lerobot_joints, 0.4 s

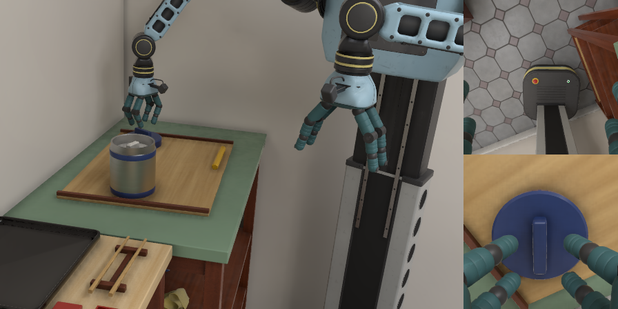R joints 16 106 -81 83 132 -35 -44, 182 -655 941, 0 0 -100, 100 -2 0, 36, tips 18 -26 131, 19 26 131, -19 26 131, -19 -26 131. L joints 84 30 -83 96 -95 95 -24, 473 84 1132, 0 0 -100, 0 -100 0, 112, tips 19 66 131, 19 -66 131, -19 -66 131, -19 66 131. Torso joints 864. Base. Camera 1269 403 1435, -77 -52 -36, -58 81 7
{"right_j1.pos": 16.3, "right_j2.pos": 106.4, "right_j3.pos": -80.8, "right_j4.pos": 82.6, "right_j5.pos": 132.1, "right_j6.pos": -34.7, "right_j7.pos": -43.9, "right_grip.pos": 32, "right_thumb_x.pos": 18.1, "right_thumb_y.pos": -25.8, "right_thumb_z.pos": 130.8, "right_index_x.pos": 18.6, "right_index_y.pos": 26.3, "right_index_z.pos": 130.8, "right_middle_x.pos": -18.6, "right_middle_y.pos": 26.1, "right_middle_z.pos": 131.1, "right_ring_x.pos": -18.6, "right_ring_y.pos": -25.8, "right_ring_z.pos": 131.2, "left_j1.pos": 84.0, "left_j2.pos": 30.2, "left_j3.pos": -82.6, "left_j4.pos": 96.4, "left_j5.pos": -94.7, "left_j6.pos": 94.9, "left_j7.pos": -24.4, "left_grip.pos": 100, "left_thumb_x.pos": 18.6, "left_thumb_y.pos": 66.1, "left_thumb_z.pos": 131.0, "left_index_x.pos": 18.6, "left_index_y.pos": -66.2, "left_index_z.pos": 131.0, "left_middle_x.pos": -18.6, "left_middle_y.pos": -66.2, "left_middle_z.pos": 131.0, "left_ring_x.pos": -18.6, "left_ring_y.pos": 66.2, "left_ring_z.pos": 131.0, "t1.pos": 863.7, "forward.pos": 0.0, "left.pos": 0.0, "turn_left.pos": 0.0}

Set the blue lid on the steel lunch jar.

{"right_j1.pos": 16.1, "right_j2.pos": 104.8, "right_j3.pos": -81.2, "right_j4.pos": 81.3, "right_j5.pos": 131.9, "right_j6.pos": -34.0, "right_j7.pos": -43.9, "right_grip.pos": 25, "right_thumb_x.pos": 18.1, "right_thumb_y.pos": -21.8, "right_thumb_z.pos": 130.8, "right_index_x.pos": 18.6, "right_index_y.pos": 22.3, "right_index_z.pos": 130.8, "right_middle_x.pos": -18.6, "right_middle_y.pos": 21.1, "right_middle_z.pos": 131.1, "right_ring_x.pos": -18.6, "right_ring_y.pos": -20.9, "right_ring_z.pos": 131.2, "left_j1.pos": 84.0, "left_j2.pos": 30.2, "left_j3.pos": -82.6, "left_j4.pos": 96.3, "left_j5.pos": -94.7, "left_j6.pos": 94.9, "left_j7.pos": -24.4, "left_grip.pos": 100, "left_thumb_x.pos": 18.6, "left_thumb_y.pos": 66.1, "left_thumb_z.pos": 131.0, "left_index_x.pos": 18.6, "left_index_y.pos": -66.2, "left_index_z.pos": 131.0, "left_middle_x.pos": -18.6, "left_middle_y.pos": -66.2, "left_middle_z.pos": 131.0, "left_ring_x.pos": -18.6, "left_ring_y.pos": 66.2, "left_ring_z.pos": 131.0, "t1.pos": 863.7, "forward.pos": 0.0, "left.pos": 0.0, "turn_left.pos": 0.0}
